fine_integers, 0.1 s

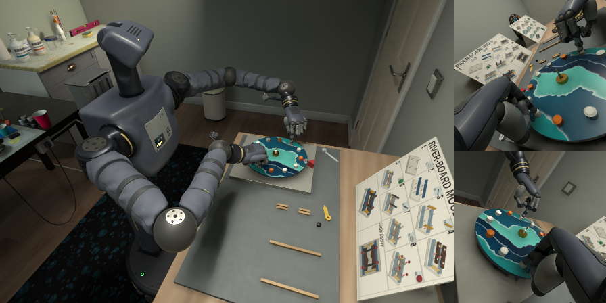R 456 87 78, 19 29 -94, 66 67 34, 0, tips 21 44 80, 17 51 126, 6 44 74, -10 40 66, -22 39 60. L 555 265 78, 12 -31 -94, -47 82 -33, 0, tips 21 -44 80, 17 -49 125, 6 -44 74, -10 -40 66, -22 -39 60. Base. Camera 609 -623 742, -28 72 -64, 95 32 -5
45574,8744,7780,11346,28106,5324,0,2076,4448,8033,1669,5135,12560,625,4373,7415,-953,3995,6603,-2195,3884,5956,55512,26529,7849,-7782,29632,-5212,0,2125,-4440,8006,1695,-4913,12483,621,-4380,7417,-1013,-4012,6578,-2206,-3859,5988,0,0,0

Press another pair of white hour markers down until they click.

45798,8810,5667,11555,28431,4646,0,2072,4460,8038,2056,3178,11706,619,4341,7429,-951,3996,6594,-2212,3879,6009,55739,26613,5475,-7858,30020,-4782,0,2123,-4462,8046,1696,-4763,12383,619,-4380,7409,-1016,-4013,6569,-2174,-3857,5990,4,1,-4
